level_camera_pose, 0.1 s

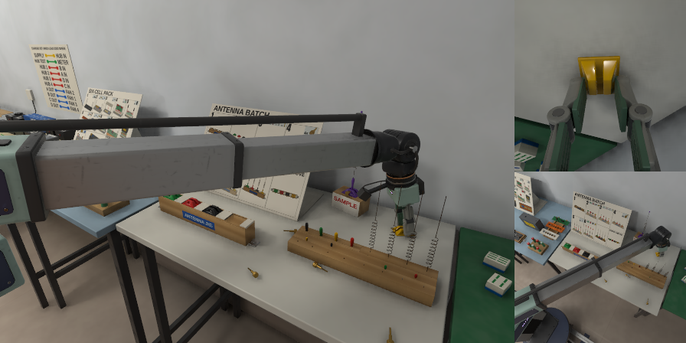R 378 454 655, 26 97 0, 1 0 100, 26. Base. Camera 476, -1 41 91, 100 2 0
R594614414526597500501500600026 B500500500

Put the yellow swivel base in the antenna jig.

R594609414526597500501500600019
